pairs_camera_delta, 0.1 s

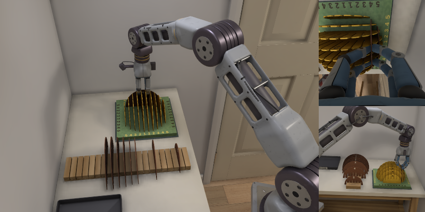R -69 -64 1266, -1 78 63, -12 -62 77, 0, tips 18 -7 146, 18 6 146, -18 6 146, -18 -7 146. Base. Camera 854, 0 -77 -64

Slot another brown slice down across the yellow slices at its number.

position x=+0 y=+3 z=+2 rotation rx=+0.0 ry=+0.0 rz=-0.1 thumb thumb_x=+0 thumb_y=+3 thumb_z=-1 index index_x=+0 index_y=-3 index_z=-2 middle middle_x=+0 middle_y=-3 middle_z=-1 ring ring_x=+0 ring_y=+5 ring_z=-2 | base forward=+0 left=+0 turn_left=+0.0
